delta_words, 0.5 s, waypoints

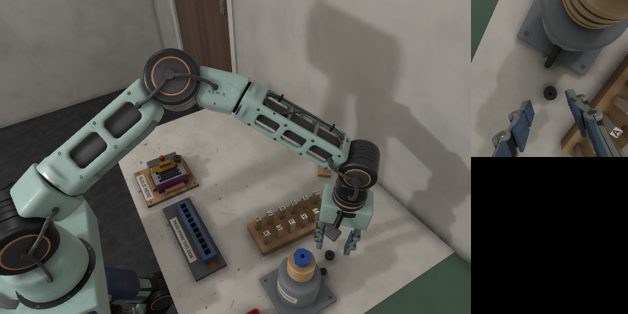R 191 714 403, 0 100 2, -96 -1 29, 52. Base. Camera 779, -4 71 70, 100 6 0

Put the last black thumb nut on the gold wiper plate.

R left 2 down 26 near 2 cw 4 close 18 B500500500
